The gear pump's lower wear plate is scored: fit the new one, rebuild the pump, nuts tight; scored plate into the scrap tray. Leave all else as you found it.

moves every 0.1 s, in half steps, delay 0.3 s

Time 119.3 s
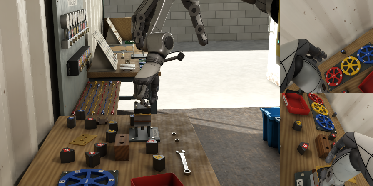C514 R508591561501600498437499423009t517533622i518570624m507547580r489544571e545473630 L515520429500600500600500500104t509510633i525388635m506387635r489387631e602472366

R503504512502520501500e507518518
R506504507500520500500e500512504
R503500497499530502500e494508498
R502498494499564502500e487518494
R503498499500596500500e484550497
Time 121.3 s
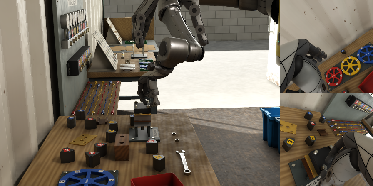C514 R508593563500600500441500581009t517533622i518570624m507547580r489544571e532499618 L515520429500600500600500500104t509510633i525388635m506387635r489387631e602472366

hold
R503500503499498502500t500502500i500498500
R502500505499494502500t501505500i501495500
R502500505498492499500
R503500503498492499500t501505500i501495500
R503500503500490500500t501505500i500495500
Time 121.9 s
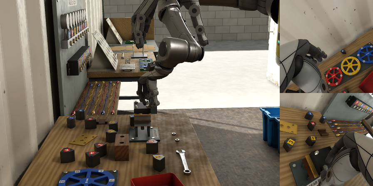C514 R508593563500600500441500581009t517533622i518569624m507547580r489544571e532499618 L515520429500600500600500500104t509510633i525388635m506387635r489387631e602472366

R503502503500484500500t501505500i500495500
R501502503500460500500t500501500i500495500e512488523
R501504503499432502500t500504498i500497498
R500504504499406502500t501506498i501495497m500500498r500500498e542482564
R500502504498390499500m500500497r500500497
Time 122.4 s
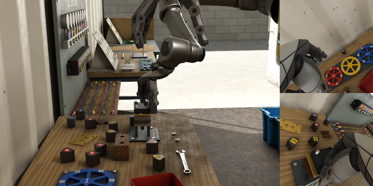C514 R508593563500600500433500574000t518539623i519563624m507547580r489544571e533499620 L515520429500600500600500500104t509510633i525388635m506387635r489387631e602472366

R501500503498384499500t501507498m500500496r500500497e565468578
R501502503498382499500t501507498i501497499m500500497r500500497e568478575
R501502503497382501500
R499502502497382501500
R499502502497382501500
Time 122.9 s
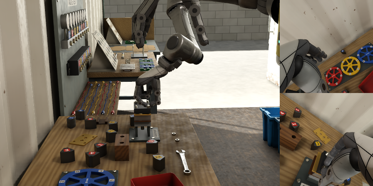C514 R508593563501600500400501491000t518538622i519562623m507547577r489544568e547492639 L515520429500600500600500500104t509510633i525388635m506387635r489387631e602472366

R500500500498382499500
R500500500498382499500e462474456
R500502500500382500500e451492446
R501500498500382500500e449520447
R501500498501382498500e447544447
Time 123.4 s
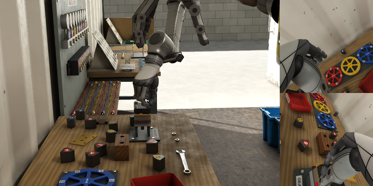C514 R507593563500600500460500408000t518539622i520562623m507547576r489544567e549484639 L515520429500600500600500500104t509510633i525388635m506387635r489387631e602472366

R502502501502382496500
R502502501503382497500
R503502499503384499500
R504502500502384501500
R504502500503382499500
